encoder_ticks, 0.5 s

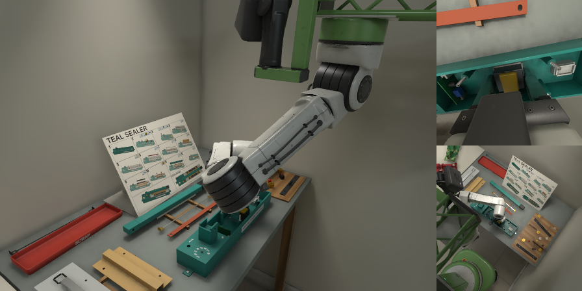R joints -72 63 120 124 -52 -83 -61, 581 -3 32, -1 0 -100, 0 -100 0, 64. Torso joints 482. Base. Camera 208 762 617, 49 -79 -37, -84 -54 3
1225,2770,3416,3456,1458,1104,1352,64,482,0,0,2048

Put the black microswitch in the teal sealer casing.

1231,2796,3361,3511,1408,1055,1332,64,482,0,0,2048
